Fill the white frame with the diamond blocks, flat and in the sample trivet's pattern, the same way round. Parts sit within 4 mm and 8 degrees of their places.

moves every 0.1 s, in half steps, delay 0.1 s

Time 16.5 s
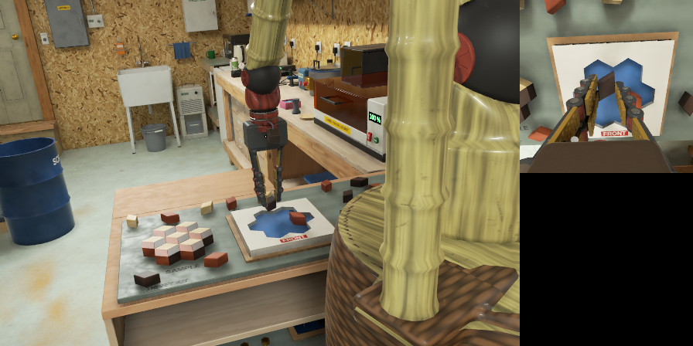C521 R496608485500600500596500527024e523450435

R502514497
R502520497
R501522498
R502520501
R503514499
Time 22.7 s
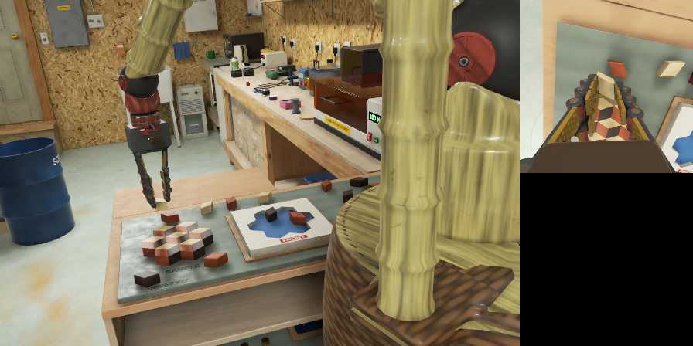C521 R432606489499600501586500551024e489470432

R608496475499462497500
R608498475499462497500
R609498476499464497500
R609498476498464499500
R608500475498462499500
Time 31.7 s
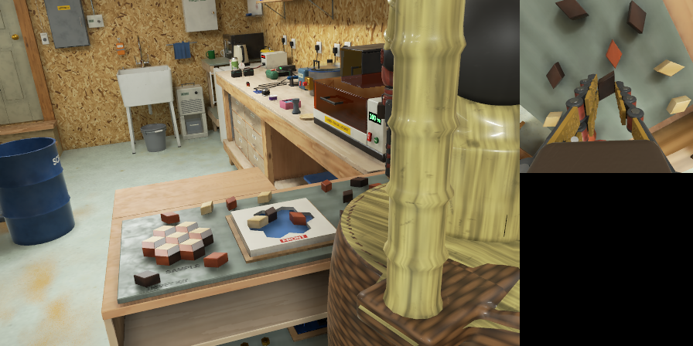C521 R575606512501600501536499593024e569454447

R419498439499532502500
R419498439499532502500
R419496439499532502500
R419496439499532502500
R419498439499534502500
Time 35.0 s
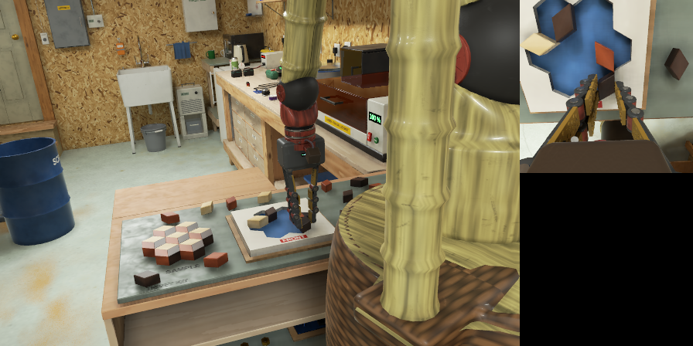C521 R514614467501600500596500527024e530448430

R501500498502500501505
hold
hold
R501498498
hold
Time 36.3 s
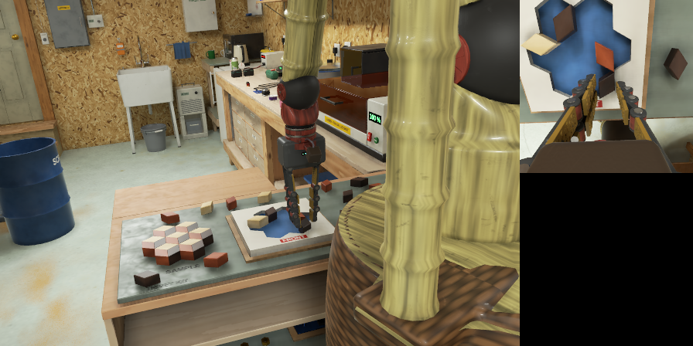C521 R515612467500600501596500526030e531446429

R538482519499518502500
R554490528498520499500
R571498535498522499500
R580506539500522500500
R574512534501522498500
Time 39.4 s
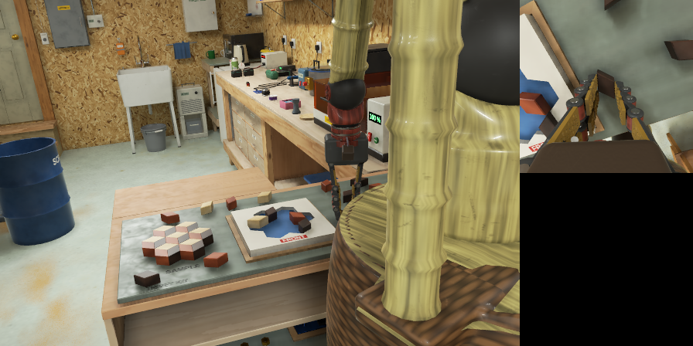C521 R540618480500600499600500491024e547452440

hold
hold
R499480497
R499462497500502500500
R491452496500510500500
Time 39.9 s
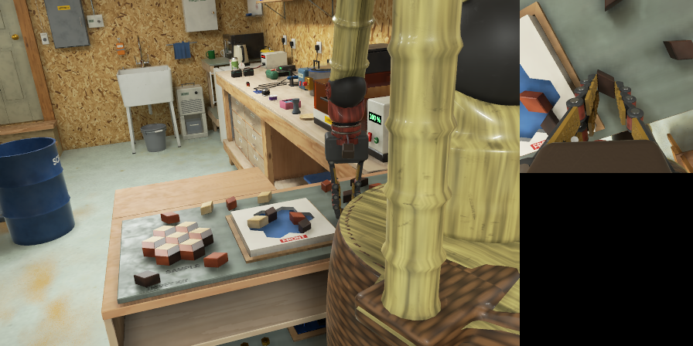C521 R540616480499600500600501491024e547451439

R480452494500518500500
R463460494498526499500
R445472491498532499500
R429484490500536500500
R419492487499536502500
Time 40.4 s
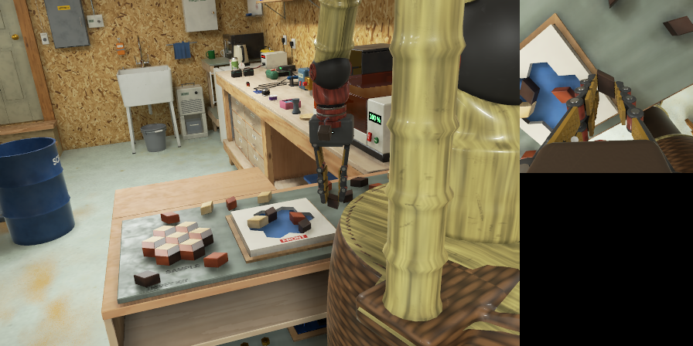C521 R532606479500600500596500472024e543444432

R417496486501534503500
R419500487501534503500
R429504487501536503500
R442508489499534502500
R461506493499528502500
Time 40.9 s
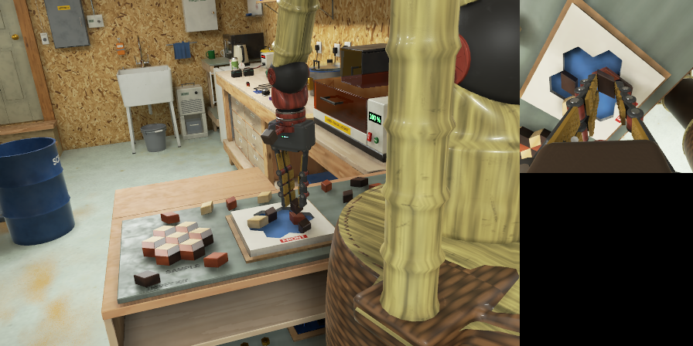C521 R509607476501600500579500439024e531445430

R478502497501520503500
R494498498501510503500
R501498498
hold
hold
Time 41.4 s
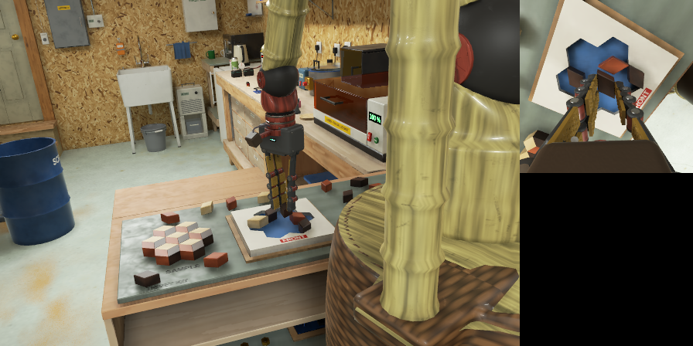C521 R504608475500600500571500430024e527446430

hold
R501496498
hold
R503496499
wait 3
R501502498
R501510498
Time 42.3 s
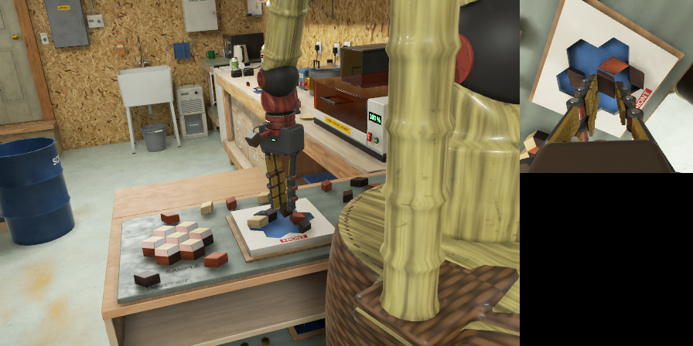C521 R504608475500600500571500430024e527446430

R503516499
R503520499
R503520499
R502518497
R502510497
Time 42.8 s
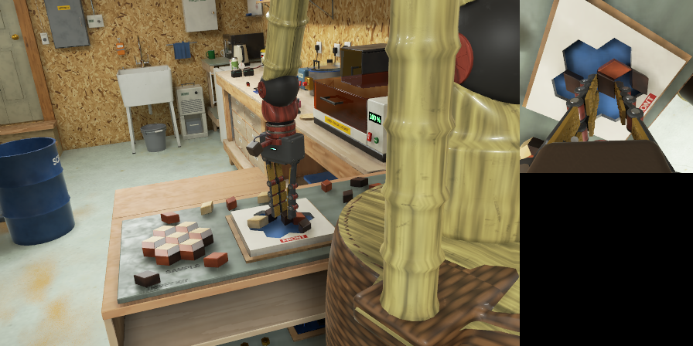C521 R505613476500600499571500430024e526450433

R503504499501500498510
R502500501501500498505
hold
hold
hold
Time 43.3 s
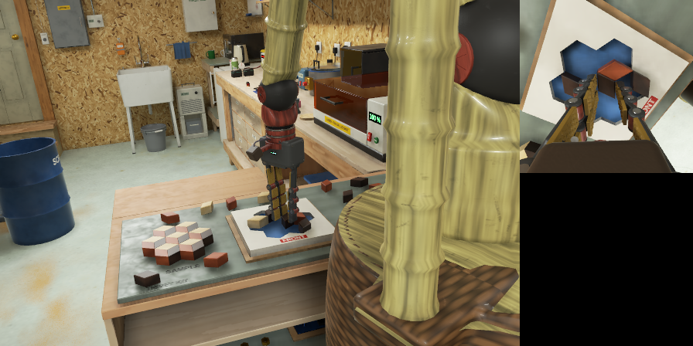C521 R505615476501600500571499430030e525451434

hold
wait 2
R502482497
R504468498
R510466502500498500500
R524476504499494502509
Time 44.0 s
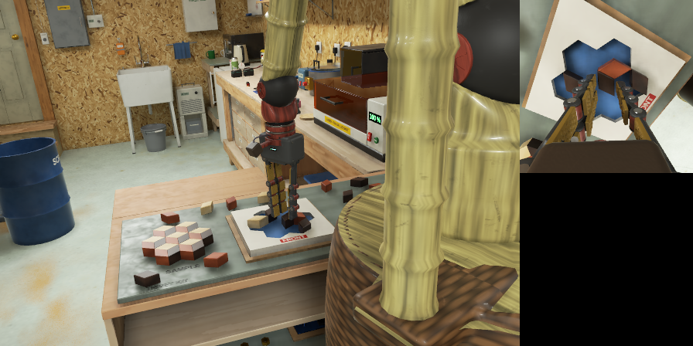C521 R505612476500600500571500430029e526449432

R544484511499494502500
R561488518500494500500
R579492523500492500500
R589494526500490500500
R595496527501490498500
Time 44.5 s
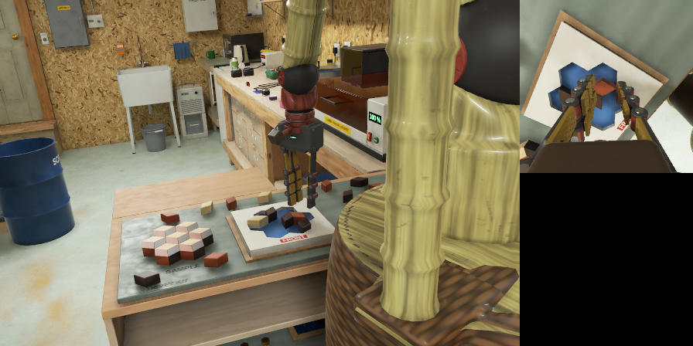C521 R517608480499600500576500435035e535446433

R595496527501492498500
R594496526499492497500
R594498526499492497500
R594498526501492498500
R594496526501492498500
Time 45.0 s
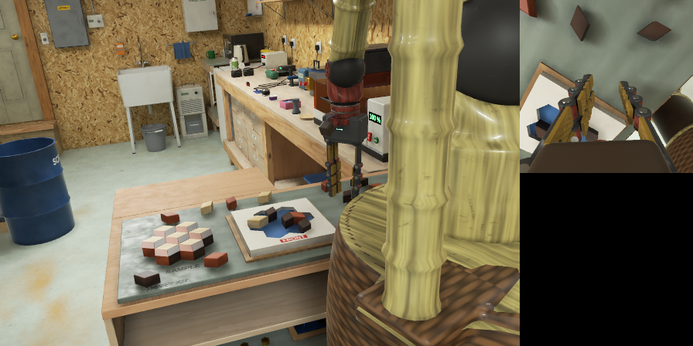C521 R543608488499600499581500441038e550447437

R594496526501492498500
R592498525501490498500
R592502525499490497500
R589506526501492496500
R577512522501492498500
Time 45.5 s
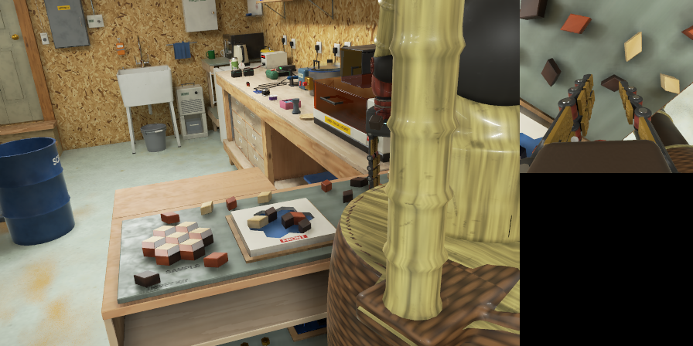C521 R569608496499600499586501449038e565450441

R563514517501492498500
R544510511501494498500
R525506505501496498500
hold
R501498498
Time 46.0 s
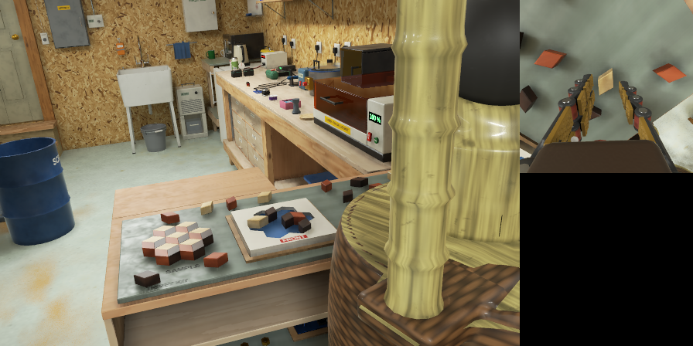C521 R584612501499600499589501454038e574454444

hold
hold
hold
hold
R498496496
hold
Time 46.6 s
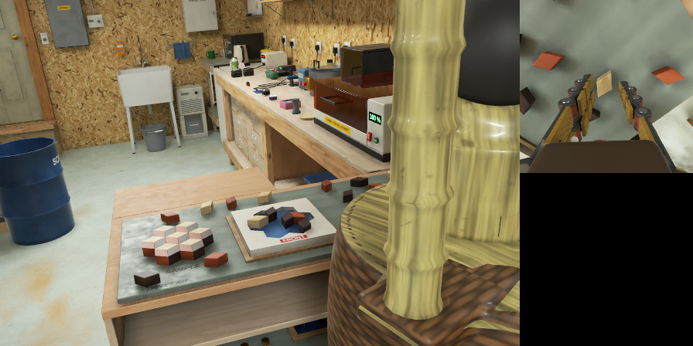C521 R584612501500600500589500454038e574455444

hold
hold
R497508498501498498500
R494518498501496498500
R495522497
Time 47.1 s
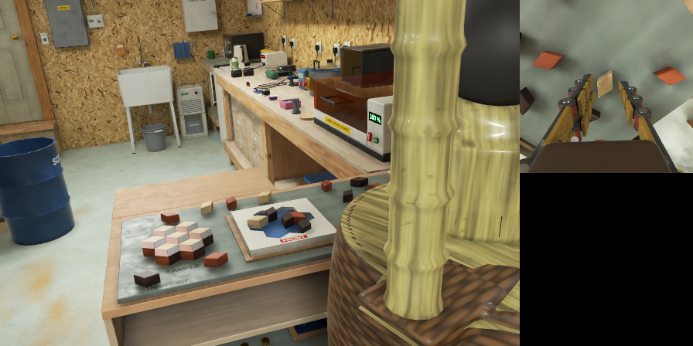C521 R584614501500600500589500455038e574455445

R498520499500498500478
R501512498
R501504498
hold
hold
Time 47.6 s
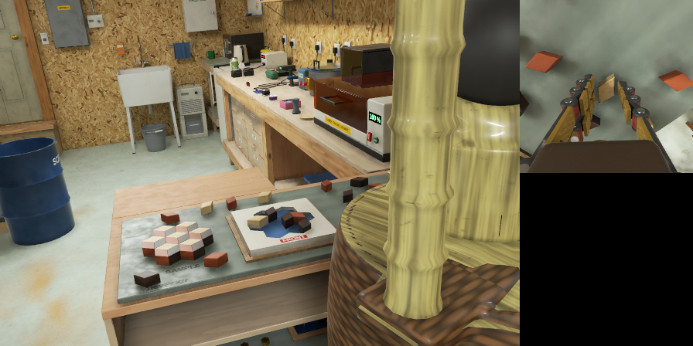C521 R584619501500600500590500456031e574459447

hold
hold
hold
hold
R499478497
R498460496500502500500
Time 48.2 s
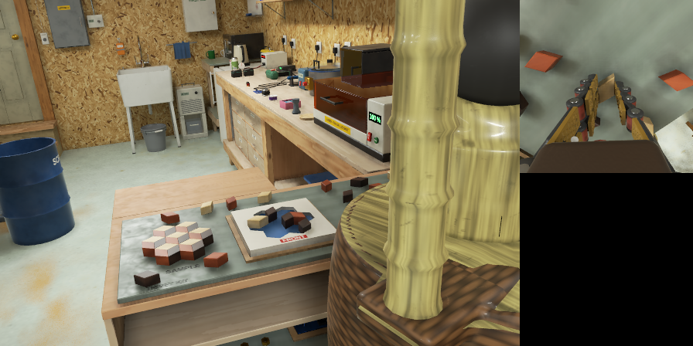C521 R583618501500600500590500456024e574459447

R489450495500504500500
R477450491500506500500
R459458489500506500500
R441470486500508500500
R423484481500510500500
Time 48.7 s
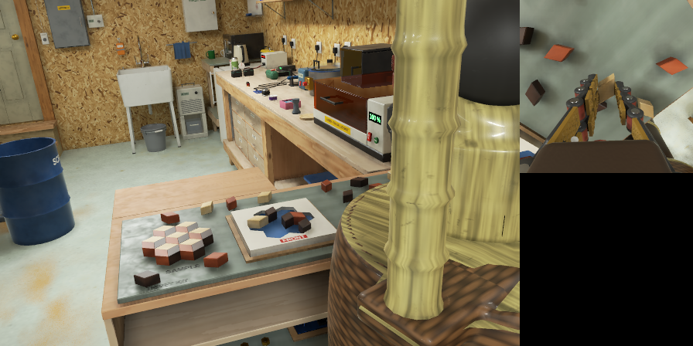C521 R579607500500600500588500453024e570450441

R410490479499510502500
R407496477499510502500
R407496477501510503500
R408498475501510503500
R408498475499510502500
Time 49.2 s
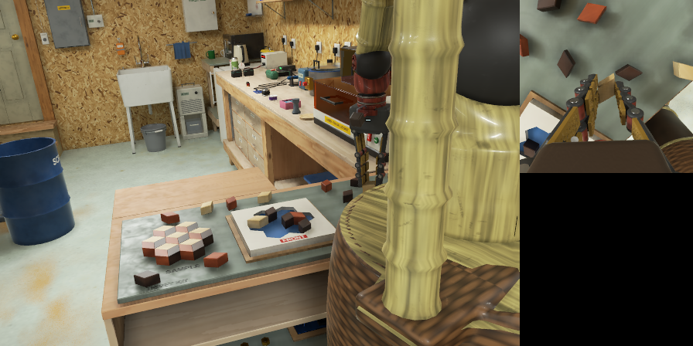C521 R555606494501600500583499444024e556447438

R407496477499510502500
R407496477501510503500
R407500477501510503500
R409502476501512503500
R420506478499512502500
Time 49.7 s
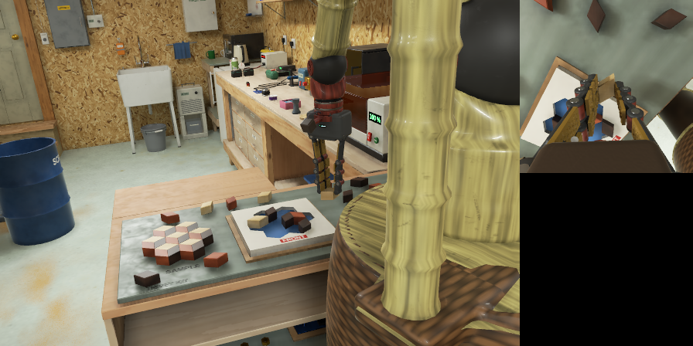C521 R530606488501600500577499437024e542446435

R434506483499510502500
R456504489501506503500
R476502493502506501500
R492500494
hold
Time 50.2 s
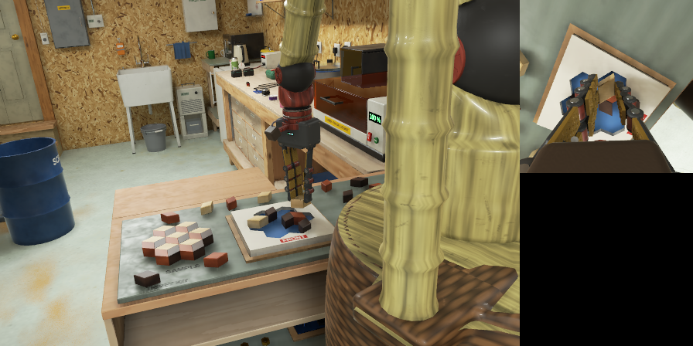C521 R514608484501600500571499430024e533448434

hold
hold
hold
hold
R503498499
hold
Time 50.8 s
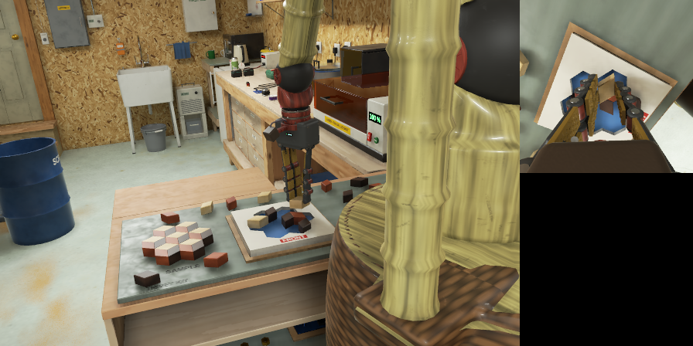C521 R514608484501600500571500430024e533448434

hold
R501496498
hold
R500500500
R500506500
R498514499
R499520497
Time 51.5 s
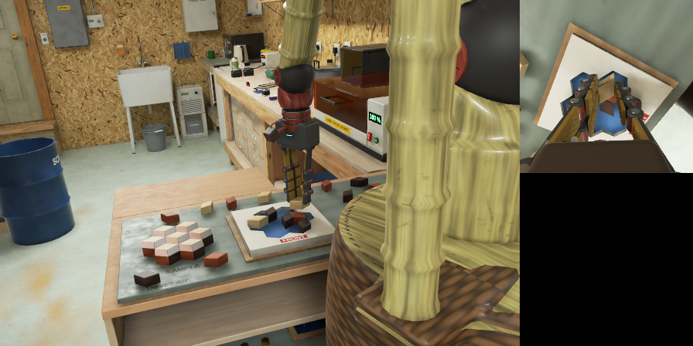C521 R514609485501600500571499430024e533449435

R501520498
R501518498
R501514498
R501510498
R503510499500502500510
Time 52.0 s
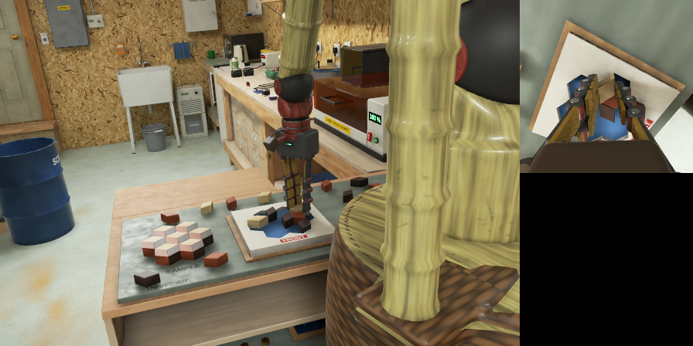C521 R514614484501600500571499430024e531452438

R502502501501502503505
R500498500502500501500
hold
hold
R501496498500500500500
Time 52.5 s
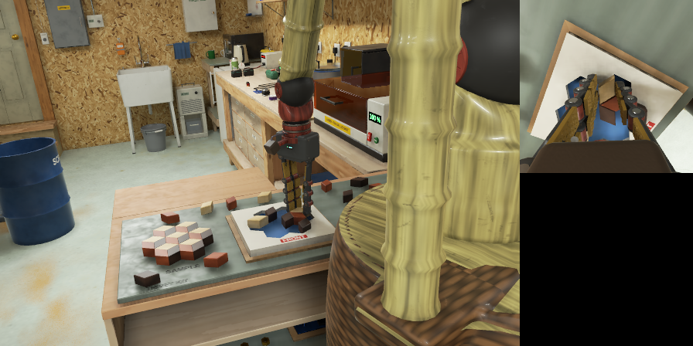C521 R514616485500600500571500429029e531453438

hold
hold
hold
hold
hold
R501480498
